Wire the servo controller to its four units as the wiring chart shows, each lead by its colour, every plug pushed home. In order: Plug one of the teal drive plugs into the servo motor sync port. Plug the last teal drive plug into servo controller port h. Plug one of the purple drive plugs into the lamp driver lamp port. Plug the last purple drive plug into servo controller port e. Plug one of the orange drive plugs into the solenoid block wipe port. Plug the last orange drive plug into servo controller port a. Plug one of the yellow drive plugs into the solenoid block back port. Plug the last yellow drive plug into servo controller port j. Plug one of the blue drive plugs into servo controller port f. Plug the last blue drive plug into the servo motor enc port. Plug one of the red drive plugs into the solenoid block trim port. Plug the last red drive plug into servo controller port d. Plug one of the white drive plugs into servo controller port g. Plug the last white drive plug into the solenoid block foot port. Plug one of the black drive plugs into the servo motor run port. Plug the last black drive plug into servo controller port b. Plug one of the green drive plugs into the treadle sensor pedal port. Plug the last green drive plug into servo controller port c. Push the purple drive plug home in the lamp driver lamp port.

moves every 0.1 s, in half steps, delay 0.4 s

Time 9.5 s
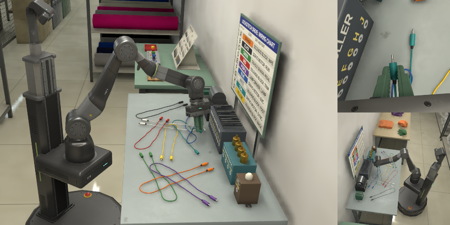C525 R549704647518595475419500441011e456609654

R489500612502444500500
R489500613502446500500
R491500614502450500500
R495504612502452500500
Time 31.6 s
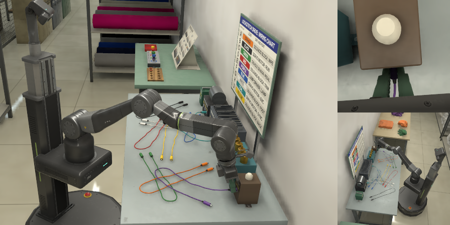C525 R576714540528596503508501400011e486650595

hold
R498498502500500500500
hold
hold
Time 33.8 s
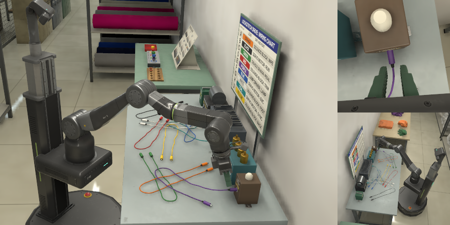C525 R568704538529596497490500401021e477635598

R463522486500524500500
R479512492500510500500
R488506497
hold
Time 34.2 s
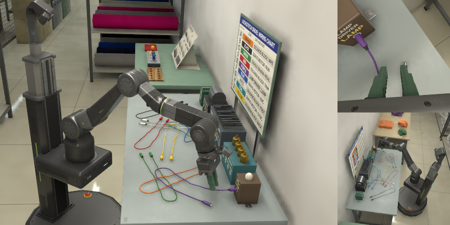C525 R555708532526596486452500412021e471628599

hold
R502510500
R504524498
R504538498
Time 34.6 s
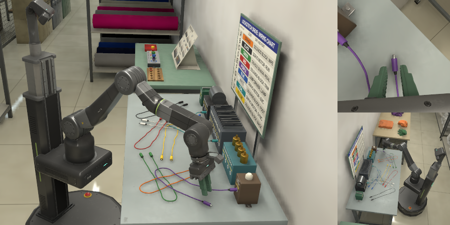C525 R549712530524596484443501418021e469626599

R500542498498498500500
R500536500
R498528502
R498516502
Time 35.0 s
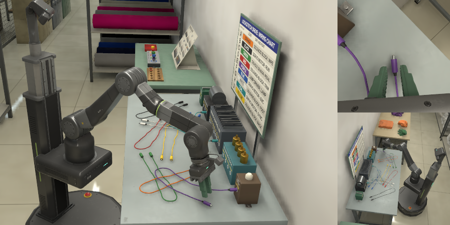C525 R550714530524596484443500418021e470628598

R498508500500500500479
hold
R500500502
hold
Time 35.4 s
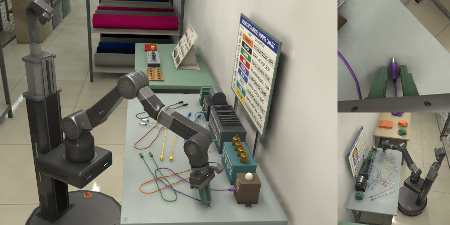C525 R550723530524595483444500417021e472630597

hold
hold
hold
hold
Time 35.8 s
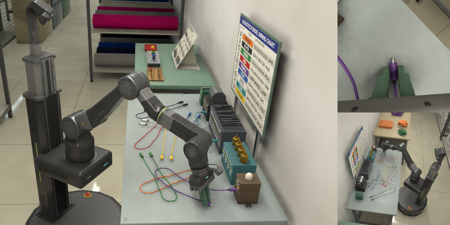C525 R550724530524596483444500417012e473631597

R498484502
R499466508
R500440524500498500500
R500422544500494500500
R499426572500490500500
R499442598500486500500
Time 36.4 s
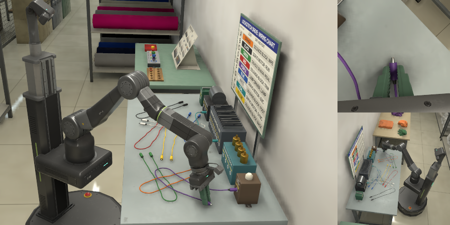C525 R550722530524595483444500417011e472630597

R499462612500484500500
R499478616502484500500
R497490618502482500500
R497496620500480500500
